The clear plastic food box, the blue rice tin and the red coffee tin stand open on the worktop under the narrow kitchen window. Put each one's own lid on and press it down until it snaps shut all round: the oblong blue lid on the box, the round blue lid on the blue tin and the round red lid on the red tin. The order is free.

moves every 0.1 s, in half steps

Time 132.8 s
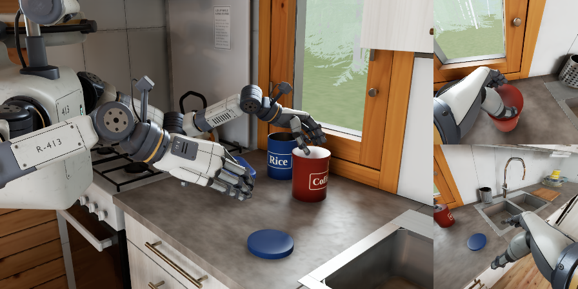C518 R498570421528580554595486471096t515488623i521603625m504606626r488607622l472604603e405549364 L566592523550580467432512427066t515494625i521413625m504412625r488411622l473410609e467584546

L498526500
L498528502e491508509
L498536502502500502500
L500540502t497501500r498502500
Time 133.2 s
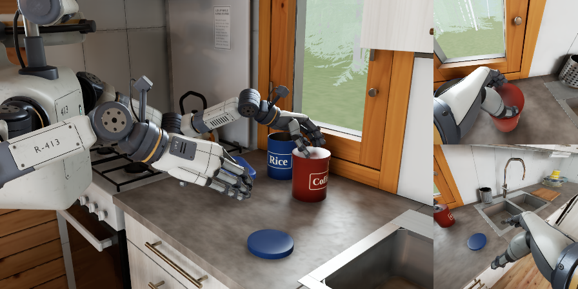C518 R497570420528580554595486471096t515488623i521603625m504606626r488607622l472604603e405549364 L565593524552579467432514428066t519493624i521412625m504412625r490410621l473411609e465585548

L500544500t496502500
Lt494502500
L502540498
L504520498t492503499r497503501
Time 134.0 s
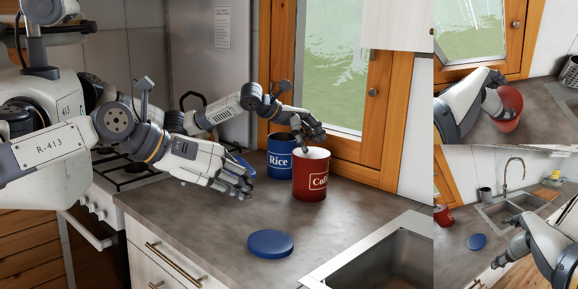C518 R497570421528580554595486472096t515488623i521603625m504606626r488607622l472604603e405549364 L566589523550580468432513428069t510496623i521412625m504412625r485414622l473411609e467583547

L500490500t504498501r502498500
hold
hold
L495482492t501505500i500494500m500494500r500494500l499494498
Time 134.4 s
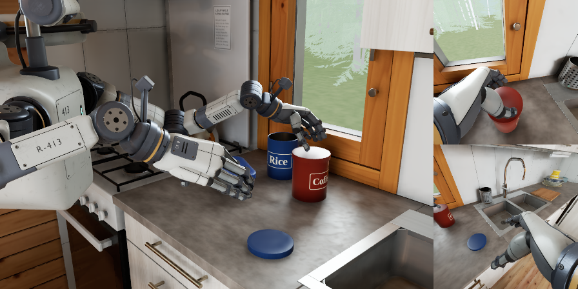C518 R498570421528580554595486472096t515488623i521603625m504606626r488607622l472604603e405549364 L566588523550580468432513427067t514494624i521412625m504412625r488412622l473411609e468582547

L488466479t501517499i500486500m500483500r500483500l499485493
L477468456t501526494i500472492m500471493r500478496l500478488
L467482437500502500500t499523492m500478494r500476492l499478486
L458494420t498516492i500484492m500486494e502510476
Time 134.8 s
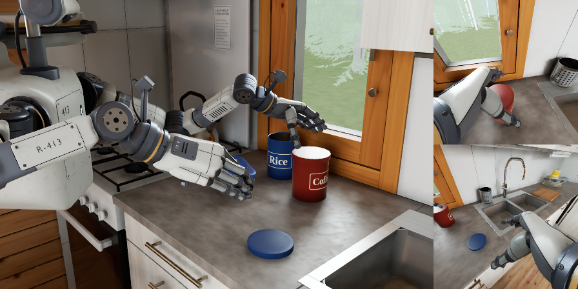C518 R498570421528580554595486472096t515488623i521603625m504606626r488607622l472604603e405549364 L560582513550580468432513428096t515520619i521386619m504385620r487386617l472388597e469582543

L453500414500502500500i500493496m500494497r500490495
L453500412t501504498
L453502410500504502500
L453506410
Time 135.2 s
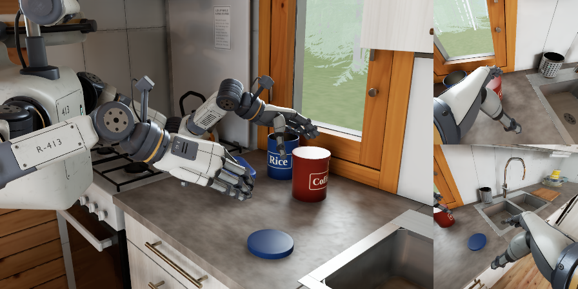C518 R498570421528580554595486472096t515488623i521603625m504606626r488607622l472604603e405549364 L549583493549580467431513429096t515525616i521381616m504381618r487380614l471384593e469585535

L453514412
L456528418500502500500e495516461
L458544424500504500500
L463560433
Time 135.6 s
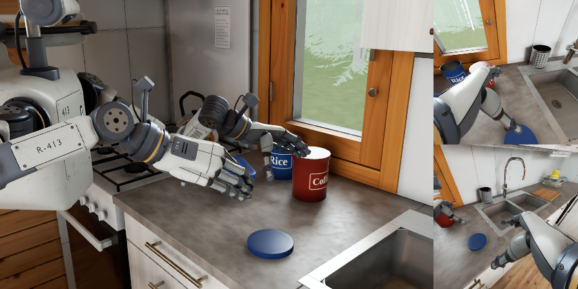C518 R498570421528580554595486472096t515488623i521603625m504606626r488607622l472604603e405550364 L539590475549580466430513430096t515525616i521381616m504381618r487380614l471384593e468589526

L467572437
L472580444500502502500
L476582452500504502500
L479576462e477524490
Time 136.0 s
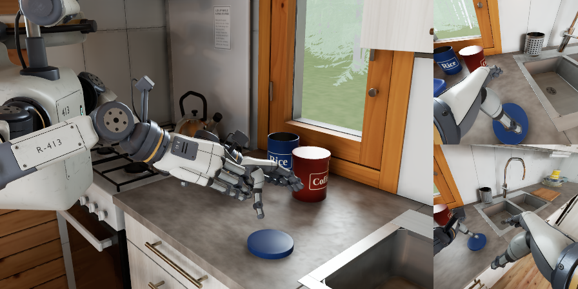C518 R498570421528580554595486471096t515488623i521603625m504606626r488607622l472604603e405550364 L533607464548581465428512431096t515525616i521381616m504381618r487380614l471384593e462596519

L482566470
L488556477500502500500
L491540481
L495522490
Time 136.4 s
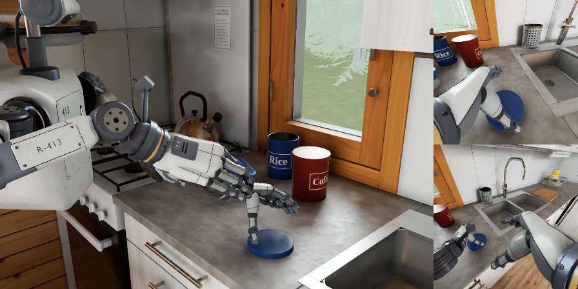C518 R498570421528580554595486472096t515488623i521603625m504606626r488607622l472604603e405549364 L531618459547581465428513432096t515525616i521381616m504381618r487380614l471384593e459599517

hold
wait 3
L498502500
L496506498
L494508496
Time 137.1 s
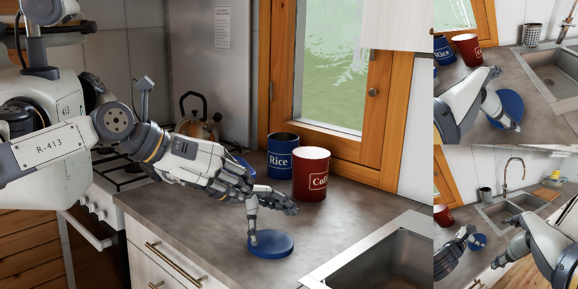C518 R498570421528580554595486471096t515488623i521603625m504606626r488607622l472604603e405549364 L530618458547581465428512432096t515525616i521381616m504381618r487380614l471384593e458600517

L496510496
L498512498
L498512498
L498510498
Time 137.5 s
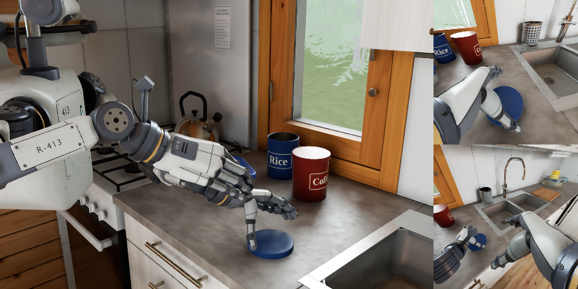C518 R498570421528580554595486471096t515488623i521603625m504606626r488607622l472604603e405549364 L529621458547581465428512432096t515525616i521381616m504381618r487380614l471384593e457600517

L498510500
L500510500
L500512500
L500512500
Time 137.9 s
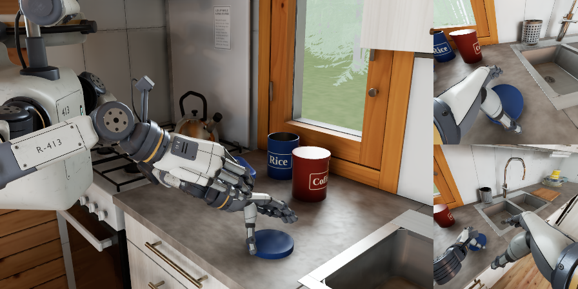C518 R498570421528580554595486472096t515488623i521603625m504606626r488607622l472604603e405549364 L529623457547581465428512432096t515525616i521381616m504381618r487380614l471384593e456601517

L500512500
L500512500
L500510500
L500510500
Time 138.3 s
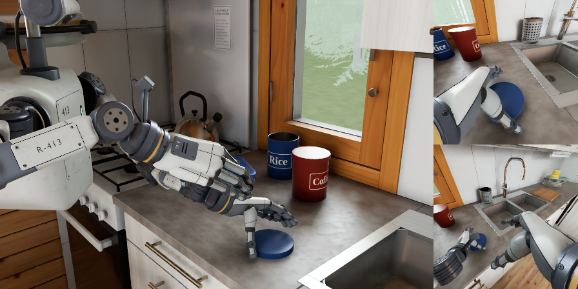C518 R498570421528580554595486472096t515488623i521603625m504606626r488607622l472604603e405549364 L529625457547581465428512432096t515525616i521381616m504381618r487380614l471384593e456602516

L500512500
L500512500
L500510500
L500500500t498499500
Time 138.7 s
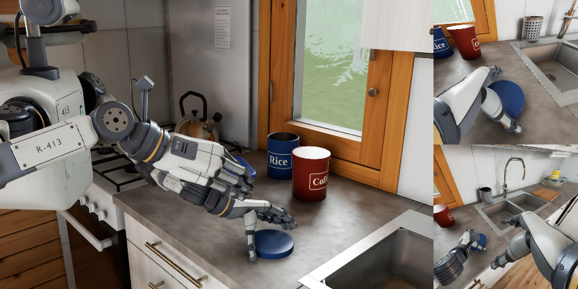C518 R497570421528580554595486472096t515488623i521603625m504606626r488607622l472604603e405549364 L529627457547581464428512432096t516526616i521381616m504381618r487380614l471384593e455602517

hold
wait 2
Lt499500500
hold
L500498500
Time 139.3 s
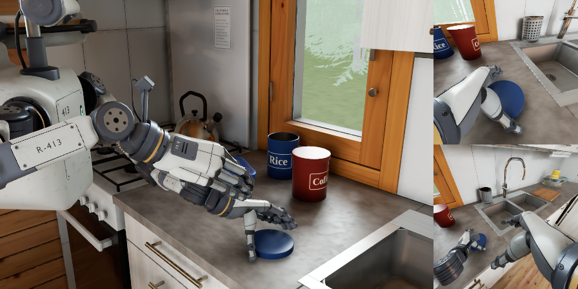C518 R498570421528580554595486472096t515488623i521603625m504606626r488607622l472604603e405549364 L529627457547581465428512432096t515525616i521381616m504381618r487380614l471384593e455602516

L500494500
L500492500
L500494500t501500500
hold
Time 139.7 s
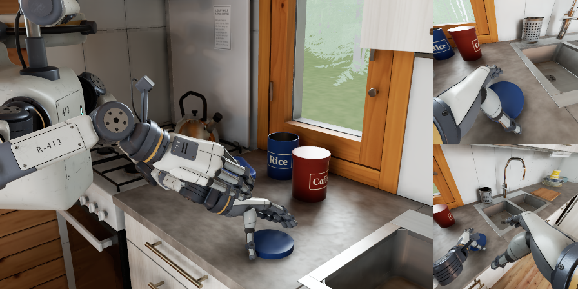C518 R498570421528580554595486472096t515488623i521603625m504606626r488607622l472604603e405549364 L529626457547581465428512432096t515525616i521381616m504381618r487380614l471384593e455602516

hold
Lt501501500r499503503
Lt504498503r500512505
Lt504489507r500514505
Lt498486507r500514504
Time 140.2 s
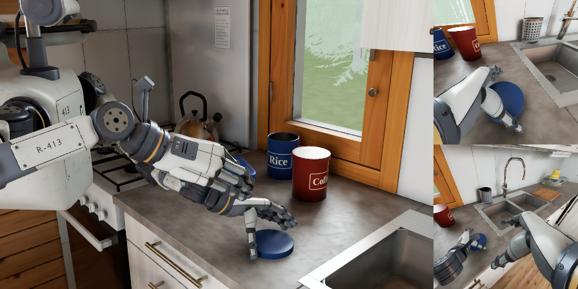C518 R498570421528580554595486472096t515488623i521603625m504606626r488607622l472604603e405549364 L529626457547581465428512432096t518523618i521381616m504381618r487390618l471384593e455602516

Lt496483505r500514503
Lt496486503r500512502
Lt496492501r501513502
Lr501514502
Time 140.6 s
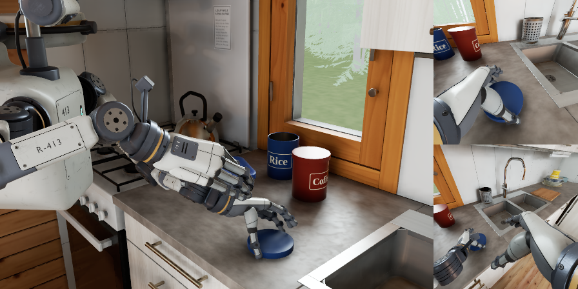C518 R498570421528580554595486472096t515488623i521603625m504606626r488607622l472604603e405549364 L529626457547581465428512432096t515512622i521381616m504381618r487398620l471384593e455602516

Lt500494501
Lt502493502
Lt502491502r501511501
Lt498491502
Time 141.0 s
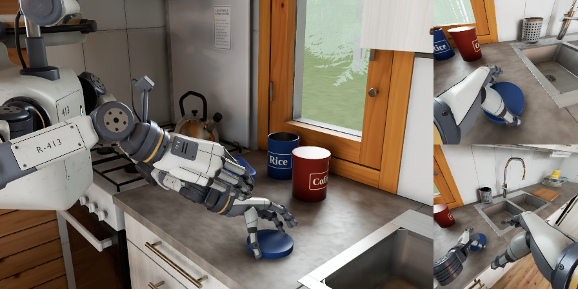C518 R498570421528580554595486472096t515488623i521603625m504606626r488607622l472604603e405549364 L529626457547581465428513432096t517514622i521381616m504381618r487400621l471384593e456602516

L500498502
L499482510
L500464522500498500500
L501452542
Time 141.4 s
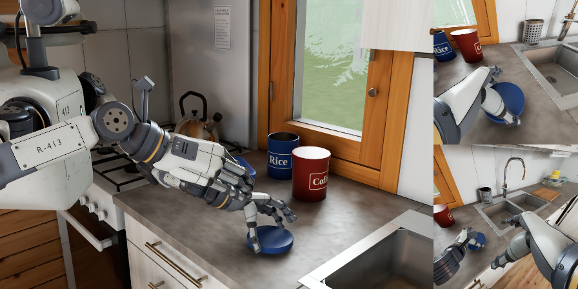C518 R498570421528580554595486472096t515488623i521603625m504606626r488607622l472604603e405550364 L529622460548581465428513431096t516513621i521381616m504381618r487400621l471384593e456602518

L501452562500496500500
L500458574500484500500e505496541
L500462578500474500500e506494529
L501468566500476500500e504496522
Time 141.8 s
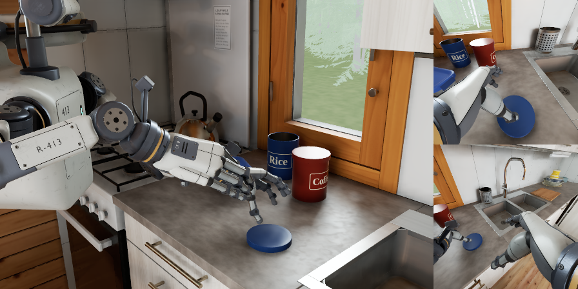C518 R498570421528580554595486472096t515488623i521603625m504606626r488607622l472604603e405549364 L529612476551581471436513424096t514504623i521381616m504381618r488410622l471384593e457601526

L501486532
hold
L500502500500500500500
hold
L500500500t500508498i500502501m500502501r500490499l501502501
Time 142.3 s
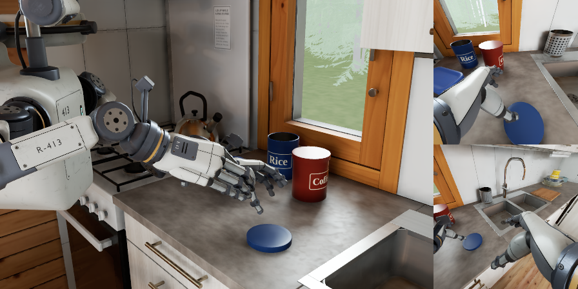C518 R498570421528580554595486471096t515488623i521603625m504606626r488607622l472604603e405550364 L530610480552581473440512421096t514504623i521381616m504381618r488410622l471384593e457601528

L499498482t500520493i500500499m500500499r500475494l501500500
L499500460500498500500t500520493i500499500r500475494l500499499
L501514444500496500500t499514494i500499500
L501530440500494500500t499505497m500499500r500491496
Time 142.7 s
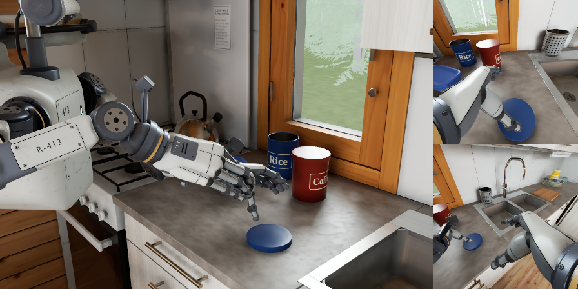C518 R498570421528580554595486471096t515488623i521603625m504606626r488607622l472604603e405550364 L530611473553581474441512420096t514524617i521381616m504381617r488385616l472384594e458600521

L498538450t500501499
L499540466500496500500t502500499
L499528484
L500512496
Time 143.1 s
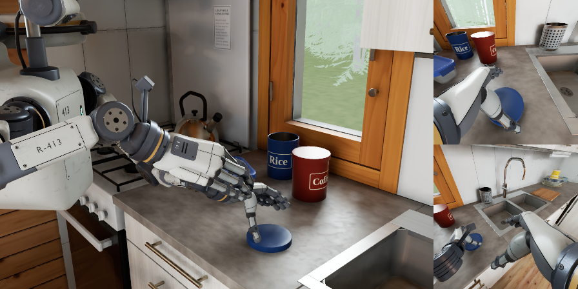C518 R498570421528580554595486472096t515488623i521603625m504606626r488607622l472604603e405550364 L529619465553581476444512418096t515525616i521381617m504380617r488381614l472385594e456601513

hold
hold
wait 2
L500504500
L500510500
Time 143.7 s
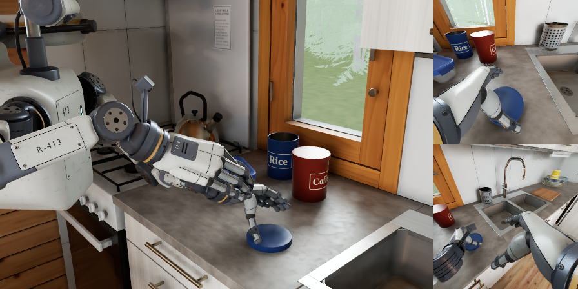C518 R498570421528580554595486471096t515488623i521603625m504606626r488607622l472604603e405550364 L529619465553581475444512418096t515525615i521381617m504380617r488380614l472385594e456601513

L498512498
L498512498
L500512500
L500510500e504498506
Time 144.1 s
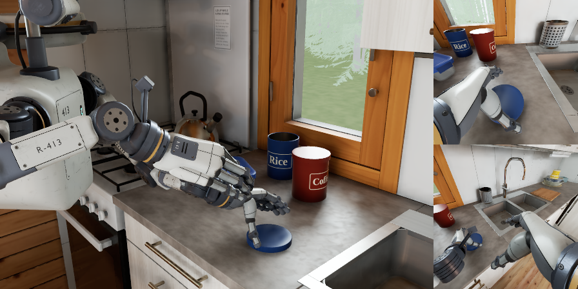C518 R498570421528580554595486471096t515488623i521603625m504606626r488607622l472604603e405550364 L529622465553581475444512418096t515525615i521381617m504380617r488380614l472385594e455601513

L500510500
L500510500
L500512500
L500512500
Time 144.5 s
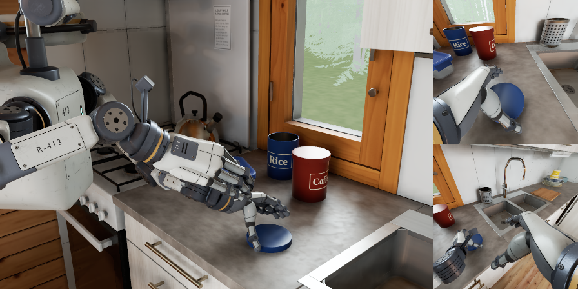C518 R498570421528580554595486471096t515488623i521603625m504606626r488607622l472604603e405550364 L529624465553581475444512418096t515525615i521381617m504380617r488380614l472385594e456601514

L500512500
L500510500
L500510500
L500510500
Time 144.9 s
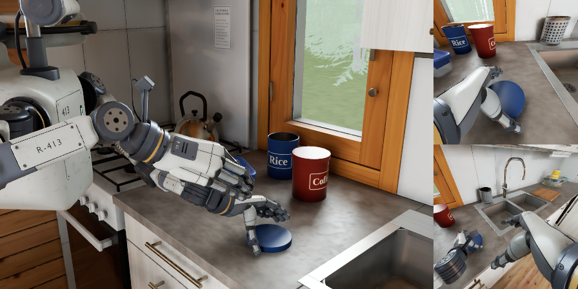C518 R498570421528580554595486472096t515488623i521603625m504606626r488607622l472604603e405550364 L529627465553581475444512418096t515525615i521381617m504380617r488380614l472385594e455602514

L500510500
L500500500
L500498500t498500500
hold
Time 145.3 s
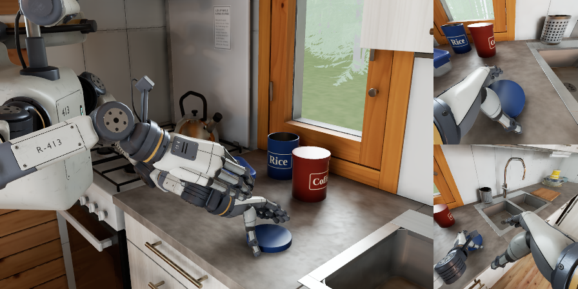C518 R498570421528580554595486472096t515488623i521603625m504606626r488607622l472604603e405550364 L529627465553581475444512418096t516525615i521381617m504380617r488380614l472385594e455602514

hold
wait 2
L500496500
L500492500
hold
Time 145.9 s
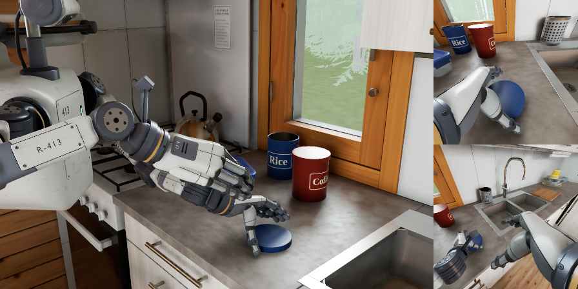C518 R498570421528580554595486472096t515488623i521603625m504606626r488607622l472604603e405550364 L529626465553581475444512418096t515525615i521381617m504380617r488380614l472385594e455602514

hold
hold
Lt504500502r499509505
Lt505490506r499514505
Lt505486507r499514505
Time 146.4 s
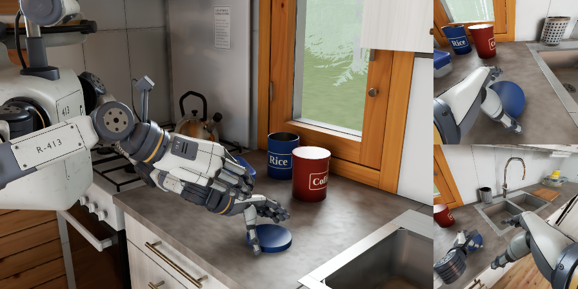C518 R498570421528580554595486472096t515488623i521603625m504606626r488607622l472604603e405550364 L529626465553581475444512418096t518524617i521381617m504380617r487388618l472385594e455602514

Lt495486505r500514504
Lt494490503r501513503
hold
L500500500t498500500r501514502
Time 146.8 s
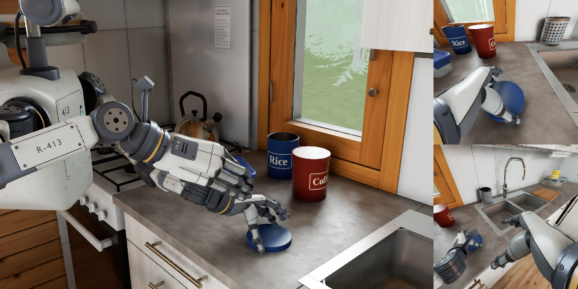C518 R498570421528580554595486472096t515488623i521603625m504606626r488607622l472604603e405550364 L529626465553581475444512418096t516513622i521381617m504380617r487399621l472385594e455602514

Lt500500501r501514501
Lr501514501
Lt498496501r501514501
Lt494493501r502514500
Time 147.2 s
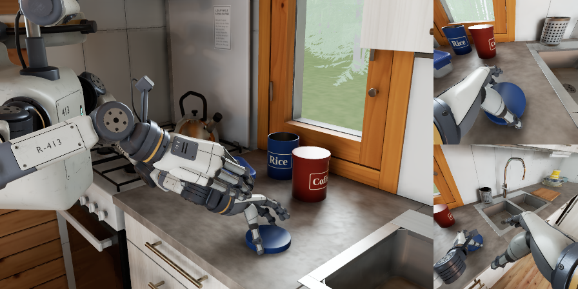C518 R497570421528580554595486472096t515488623i521603625m504606626r488607622l472604603e405550364 L529626465553581475444512418096t517519620i521381617m504380617r487405622l472385594e455602514

Lt489492501
L500498500
L500480504
L499458510
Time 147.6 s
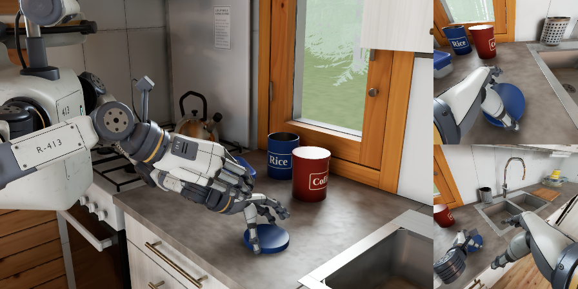C518 R498570421528580554595486472096t515488623i521603625m504606626r488607622l472604603e405550364 L529624465553581475444512418096t510521618i521381617m504380617r488407621l472385594e455602514

L503438518500496500500
L502426528500492500500
L501420538500488500500e525478510
L502414546500486500500
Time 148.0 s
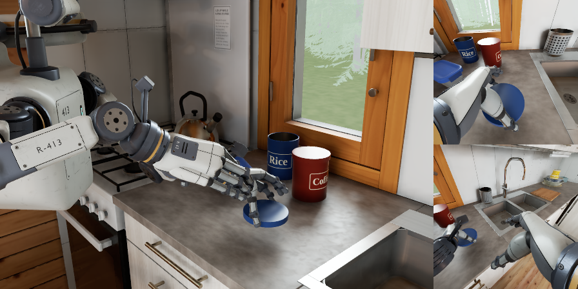C518 R498570421528580554595486472096t515488623i521603625m504606626r488607622l472604603e405550364 L529609471554581478448512415096t509521618i521381617m504380617r488407621l472385594e459598516

L504418552500486500500
L503424560500486500500
L504436571500486500500
L506446579500486500500e505498518
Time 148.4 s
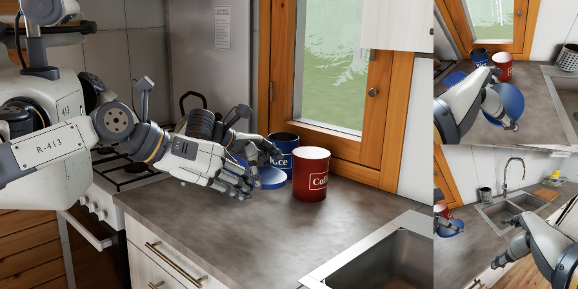C518 R498570421528580554595486472096t515488623i521603625m504606626r488607622l472604603e405549364 L530592485556581484457512410096t509521618i521381617m504380617r488407621l472385594e464594520

L505460589500486500500e491512509
L505474593500484500500e487516513
L506484597502484498500
L506490595502486498500
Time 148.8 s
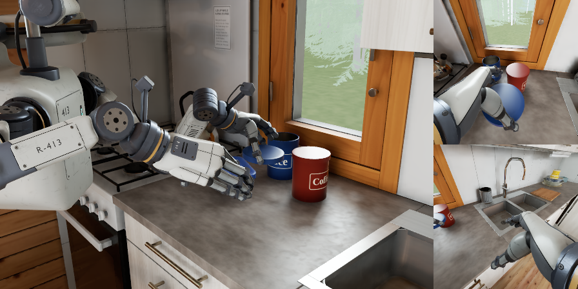C518 R498570421528580554595486472096t515488623i521603625m504606626r488607622l472604603e405550364 L532586505558581490467512406096t509521618i521381617m504380617r488407621l472385594e462596524

L506496597500486500500
L506498597500486500500
L504498595500486500500e486510529
L505500593500488500500e483516509
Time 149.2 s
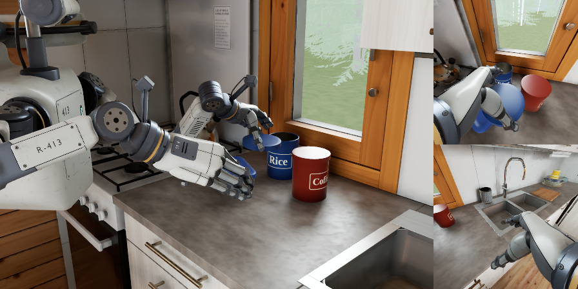C518 R498570421528580554595486472096t515488623i521603625m504606626r488607622l472604603e405550364 L533585527559581496477512403096t509521618i521381617m504380617r488407621l472385594e460597533

L505500585500488500500e487510511
L504500577502488500500
L503500560502492500500
L503502542500494500500
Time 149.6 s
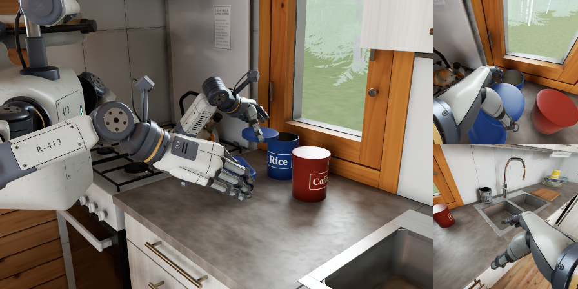C518 R498570421528580554595486472096t515488623i521603625m504606626r488607622l472604603e405549364 L534585544558581501484512402096t509521618i521381617m504380617r488407621l472385594e458598537

L502500522
hold
hold
hold
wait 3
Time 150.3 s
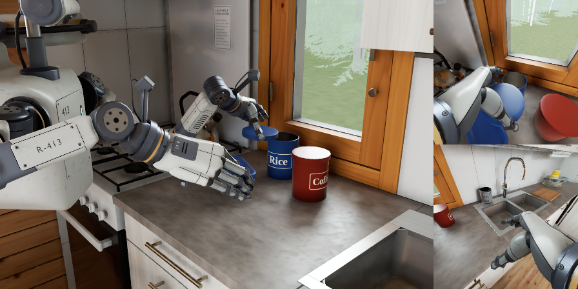C518 R498570421528580554595486471096t515488623i521603625m504606626r488607622l472604603e405549364 L534585547559581501486512402096t509521618i521381617m504380617r488407621l472385594e458598538

L519502516500500502500
L539502535500500504500
L556504551499498508500
L565504559497498508500
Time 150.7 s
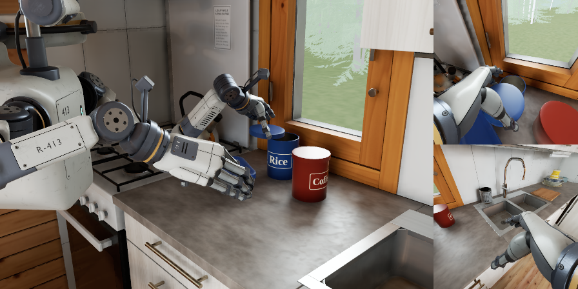C518 R498570421528580554595486471096t515488623i521603625m504606626r488607622l472604603e405549364 L542586553556583501486511402096t509521618i521381617m504380617r488407621l472385594e462594539

L565506559497500508500
L564508557497500508500
L550516546
L533522533
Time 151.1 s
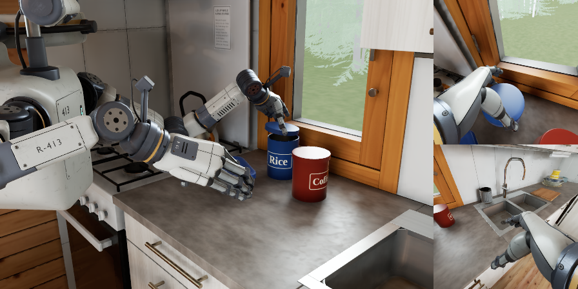C518 R498570421528580554595486471096t515488623i521603625m504606626r488607622l472604603e405549364 L555589565551586500485508401096t509521618i521381617m504380617r488407621l472385594e468585541

L517522515500500502500
L506516504
L502512500500500502500
L498510500
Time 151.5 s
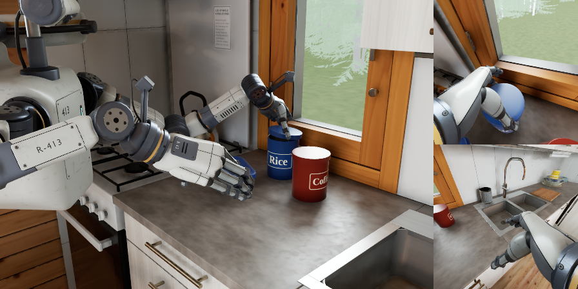C518 R498570421528580554595486471096t515488623i521603625m504606626r488607622l472604603e405549364 L557593567549587499485508401096t509521618i521381617m504380617r488407621l472385594e468584541

L492506499
L488504499
L486502499
L486502499
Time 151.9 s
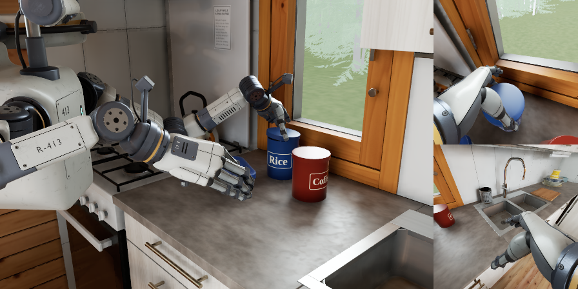C518 R498570421528580554595486472096t515488623i521603625m504606626r488607622l472604603e405549364 L555594567550587500485508401096t509521618i521381617m504380617r488407621l472385594e467586542

L488506499500500496500
L494506500501500490500
L496508500501500486500
L498508500501500486500
